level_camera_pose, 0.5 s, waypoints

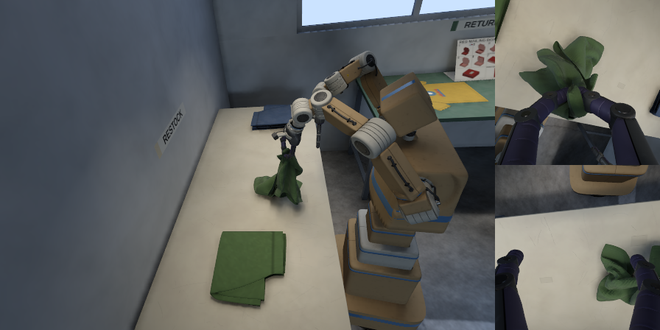R 266 758 1106, 0 100 0, -25 0 -97, 126, tips 0 -74 146, 0 74 147. L 78 668 885, -24 93 28, -34 -36 87, 1, tips 0 4 146, 0 -13 147. Base. Camera 1790, -7 63 77, 99 11 0
R566690526500600500475500403126t500500500i500500500 L519667471476593528466464587001t500500500i500500500 B500500500

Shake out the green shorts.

L520649474456584533496462592000t500469479i500545468
